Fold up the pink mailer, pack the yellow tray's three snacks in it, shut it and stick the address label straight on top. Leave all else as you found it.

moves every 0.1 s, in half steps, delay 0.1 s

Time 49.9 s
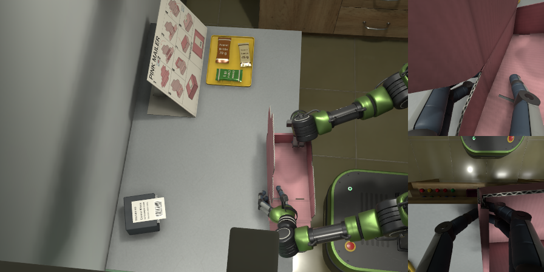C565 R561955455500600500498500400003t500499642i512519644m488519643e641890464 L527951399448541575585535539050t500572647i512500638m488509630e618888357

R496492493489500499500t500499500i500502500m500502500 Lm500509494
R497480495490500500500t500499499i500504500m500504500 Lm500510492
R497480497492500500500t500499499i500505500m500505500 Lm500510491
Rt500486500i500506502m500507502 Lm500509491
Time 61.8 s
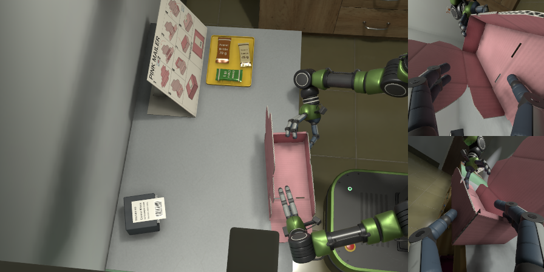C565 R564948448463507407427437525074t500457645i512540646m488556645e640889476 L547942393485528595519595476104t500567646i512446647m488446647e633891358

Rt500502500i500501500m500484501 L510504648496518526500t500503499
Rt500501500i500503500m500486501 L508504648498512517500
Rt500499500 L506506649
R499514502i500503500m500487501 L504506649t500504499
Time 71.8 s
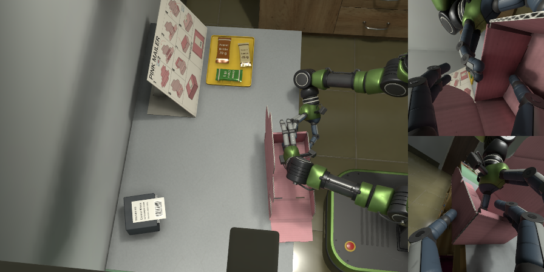C565 R564948448463506407427436525077t500456645i512541647m488557645e640889476 L549941453488527595503596473109t500572644i512446647m488446647e630890366

Rt500505500i500497500m500482501 L502508501t500510496
Rt500506500i500496500m500481501 L500508502t500508496
Ri500498500m500482501 L501508504t500507497
Rt500503500m500483501 Lt500506497
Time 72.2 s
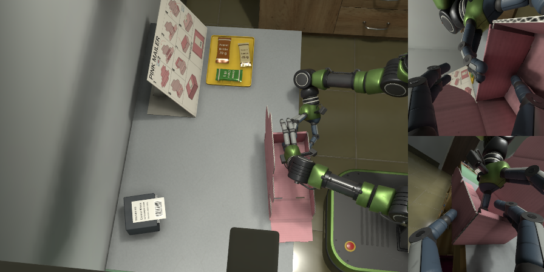C565 R564948448463506407427436525074t500457646i512539647m488557645e640889476 L549941454486527595503596473110t500574644i512446647m488446647e630890366

Rt500501500i500502500m500484501 L501508504t500505498
Rt500500499i500503500m500485501 Lt500504499
Rt500499500m500486501 Lt500503499
Lt500503499
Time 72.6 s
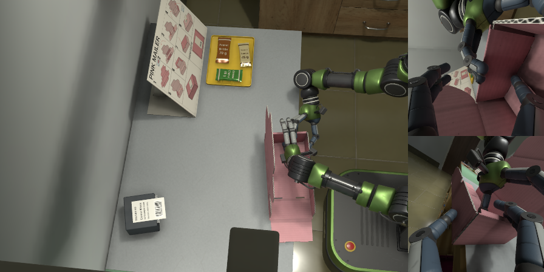C565 R564948448463506407427436525077t500456645i512541647m488557645e640889476 L549941454487528595503596472109t500573644i512446647m488446647e630890366

Rt500501500m500485501 Lt500502499
Rt500504500i500499500m500483501 Lt500502500
Rt500506500i500497500m500482501 Lt500501500
hold
Rt500504500i500498500 Lt500501500
R498512500t500502500i500501500m500484501 Lt500501500
Rt500501500 Lt500501500
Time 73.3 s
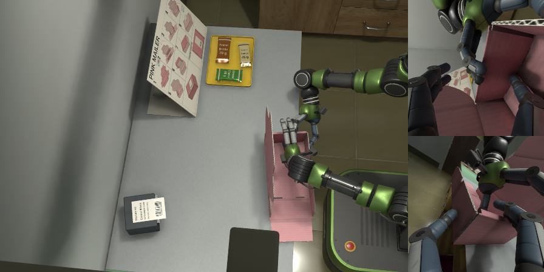C565 R564948448463506407427436525074t500457645i512539647m488557645e640889476 L549941454487528595503596472107t500571645i512446647m488446647e630890366

Rt500500501i500503500m500485501 Lt500500499
Rt500499500m500486501 Lt500499500
hold
Rt500504500i500499500m500483502
Rt500507499i500496499m500481501
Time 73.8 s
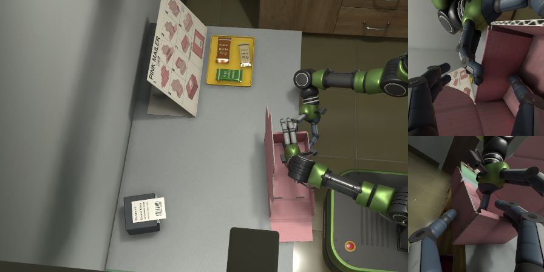C565 R564948448463506407427436525076t500456646i512541647m488557645e640889476 L549941454487528595503596472107t500570645i512446647m488446647e630890366

Rt500508500i500495500 Lt500499501
Rt500506500i500497500
Rt500504500i500500501m500482501 Lt500498501
Rt500502500i500503500m500484501
Rt500501500i500504500m500485501 Lt500498500
Rt500499500i500504500m500486501 L498500500
L498494500
Rt500501500i500501500m500485501 L498488500
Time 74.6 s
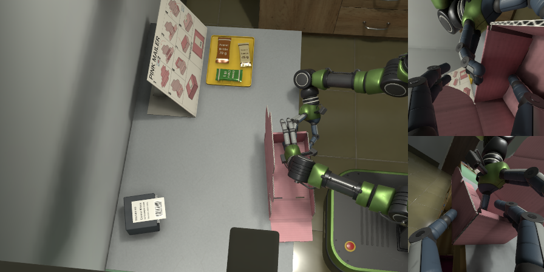C565 R564948448463506407427436525077t500456645i512541647m488558645e640889476 L550942454487528595503596472106t500569645i512446647m488446647e630890366

Rt500504500i500498500m500483501 L498484500t500498501
Rt500507500i500496500m500481502 L498484500t500497501
Rt500506500 L499490502
Rt500504500i500498500m500482502 L498496507
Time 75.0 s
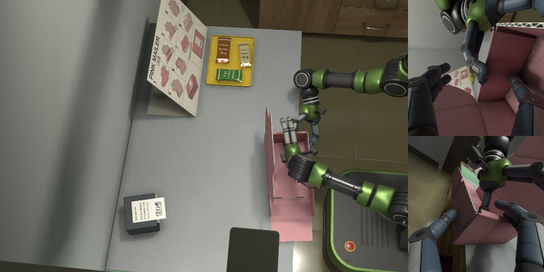C565 R564948448463506407427436525074t500457645i512540647m488558645e640889476 L549939454487528595504596472106t500569645i512446647m488446647e631890366

Rt500501500i500501500m500483501
Rt500499500i500503500m500484501 L500500508
Rm500485501 L499500506
Rt500499500i500503500
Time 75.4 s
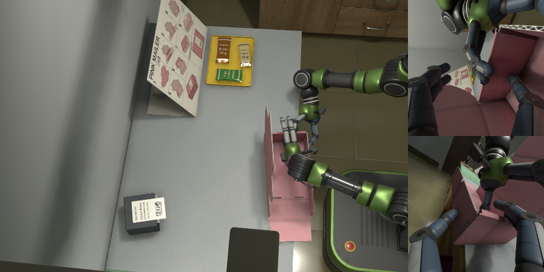C565 R564949448463507407427437525075t500457646i512540647m488557645e639889476 L549939454487528595504596472106t500569645i512446647m488446647e630890366

Lt500497501
Rt500501500i500501500m500485501
Rt500503500i500498500m500483502
Rt500505500i500497500
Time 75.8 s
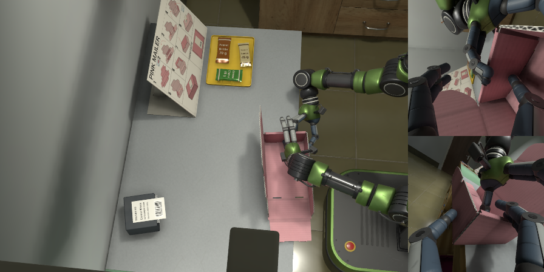C565 R563948448463507407427437525076t500456645i512542647m488557645e639889476 L549939455487528595504596472106t500569645i512446647m488446647e630890366

Rt500504500
Rt500502500i500499500
Rt500501500i500501500m500485501
Rt500499500i500502500 Lt500496502
Rm500486501
Rt500499500i500502500
Rt500501500i500501500
